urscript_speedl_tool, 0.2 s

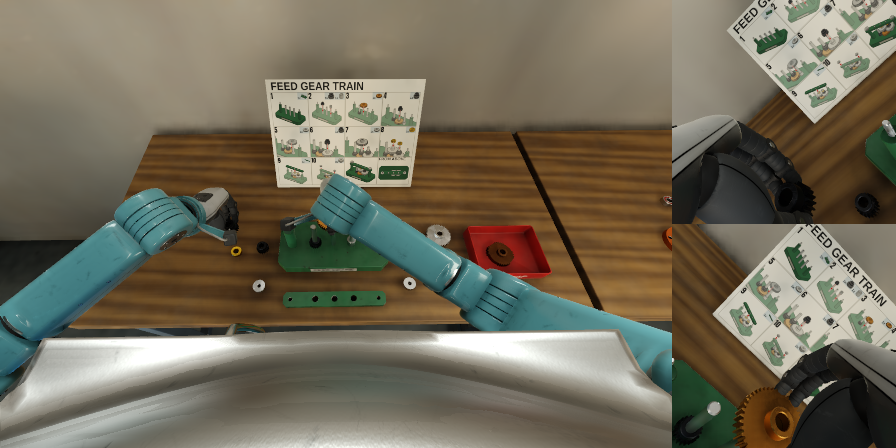R -10 523 324, 0 100 -1, -2 1 100, 58, tips 16 9 124, 24 82 125, 6 82 125. L -231 514 293, 0 100 0, 2 0 -100, 21, tips 15 -27 124, 24 -63 125, 6 -63 126. Base. Camera 697, 0 87 50, 100 0 0

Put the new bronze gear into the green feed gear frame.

speedl(in_tool([-0.006, 0.007, 0.062, 0.00, 0.00, 0.00]), a=5) # right
rq_move(141) # right
set_thumb([0.000, 0.000, 0.000]) # right
set_index([0.000, 0.000, 0.000]) # right
set_middle([0.000, 0.000, 0.000]) # right
speedl(in_tool([0.000, 0.000, 0.000, 0.00, 0.00, 0.00]), a=5) # left
rq_move(239) # left
set_thumb([0.000, 0.000, 0.000]) # left
set_index([0.000, 0.000, 0.000]) # left
set_middle([0.000, 0.000, 0.000]) # left
set_base([-0.001, 0.002, 0.00])
